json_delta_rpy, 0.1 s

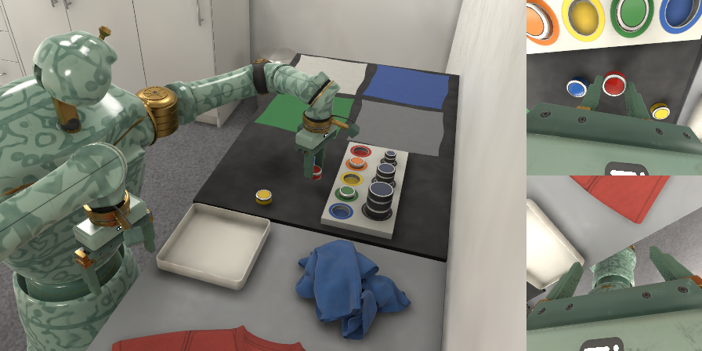R 451 -112 913, 0 0 -100, 0 -100 0, 110. L 512 418 834, 0 0 -100, 0 -100 0, 37. Base. Camera 994 -426 1553, -48 63 -61, 80 60 0

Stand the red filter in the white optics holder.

{"left": {"position": {"x": 2.6, "y": 14.2, "z": 3.1}, "grip": 0.31}}
